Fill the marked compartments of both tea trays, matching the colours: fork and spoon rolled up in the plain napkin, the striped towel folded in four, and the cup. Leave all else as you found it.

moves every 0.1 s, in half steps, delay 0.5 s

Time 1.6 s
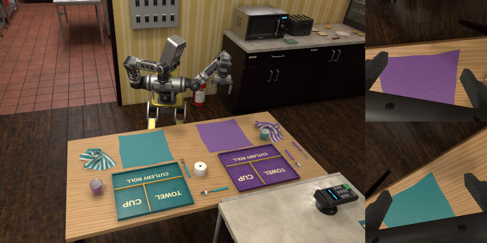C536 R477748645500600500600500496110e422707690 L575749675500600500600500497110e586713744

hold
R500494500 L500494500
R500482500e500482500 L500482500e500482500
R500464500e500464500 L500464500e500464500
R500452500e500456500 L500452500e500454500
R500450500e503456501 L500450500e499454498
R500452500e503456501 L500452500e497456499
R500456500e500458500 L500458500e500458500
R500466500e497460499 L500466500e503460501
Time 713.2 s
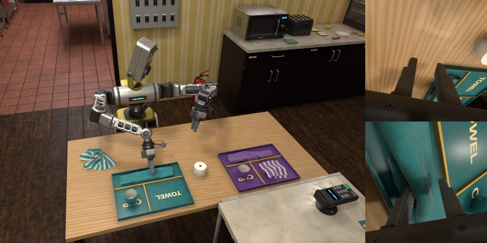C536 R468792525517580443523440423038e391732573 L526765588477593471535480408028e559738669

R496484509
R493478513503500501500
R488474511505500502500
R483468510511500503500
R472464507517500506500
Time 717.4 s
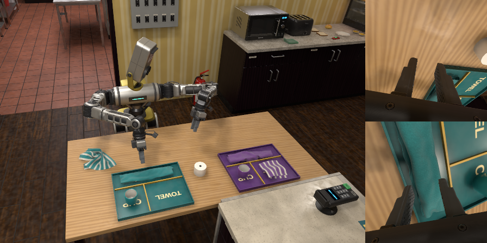C536 R455775528510594467527465410038e383725574 L526765588477593471535480408028e559738669

R416494547514500504500
R415496548514500504500
R415496548514500504500e422496525
R415498548514500504500
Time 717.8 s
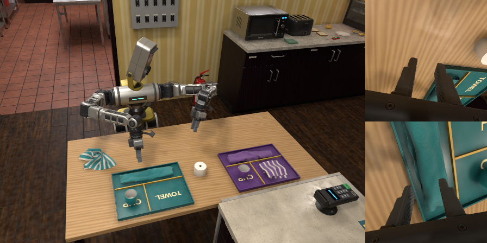C536 R447775532509595471527470409038e373724575 L526765588477593471535480408028e559738669

R416500547514500504497
R420506545512500505496
R422510544509500504500
R423514543509500504500
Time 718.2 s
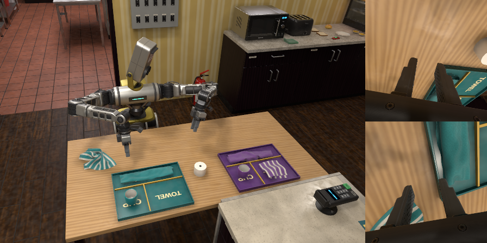C536 R429773542507598479528478406038e355723579 L526765588477593471535480408028e559738669

R425518542508500502500
R425518542508500502500
R425518542506500503500
R427518541506500503500
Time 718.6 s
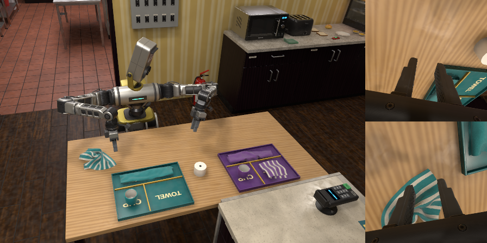C536 R409774553504599488529487405034e339726586 L526765588477593471535480408028e559738669

R427516541508500502500
R428516540508500502500
R434514537506500503497
R451512527504500503496
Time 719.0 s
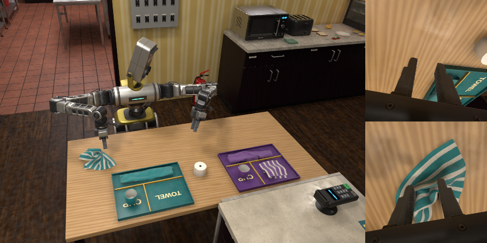C536 R392778563502600493529493405034e326732595 L526765588477593471535480408028e559738669

R469508518504500503500
R484504509
hold
hold
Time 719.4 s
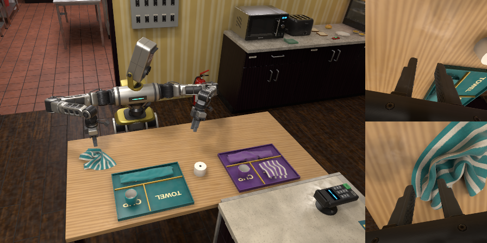C536 R377782571501600498529498404032e315740608 L526765588477593471535480408028e559738669

hold
hold
hold
hold
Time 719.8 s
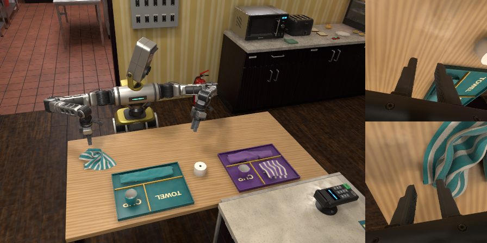C536 R372783574500600500529500404030e313742611 L526765588477593471535480408028e559738669

hold
hold
hold
hold
